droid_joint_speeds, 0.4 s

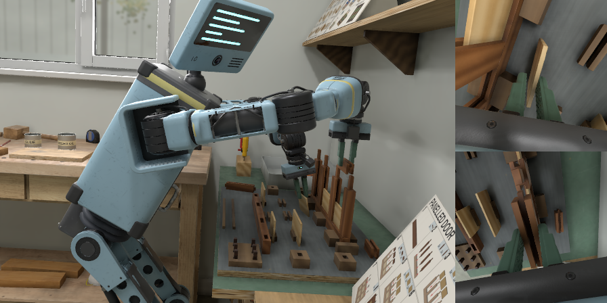R joints 132 16 -90 68 101 -98 -37, 591 -86 262, 0 0 -100, 100 1 0, 21. L joints 123 36 -105 110 -105 74 -2, 518 151 87, 25 2 -97, -95 -18 -25, 14. Torso joints 391. Base. Camera 226 -1318 504, 1 98 -18, 100 0 6

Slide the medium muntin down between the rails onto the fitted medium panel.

[0.00, 0.00, 0.00, 0.00, 0.00, 0.00, 0.00, 1.00, 0.00, -0.16, 0.01, -0.11, 0.06, 0.09, 0.00, 0.87, 0.000, 0.000, 0.000, 0.000]
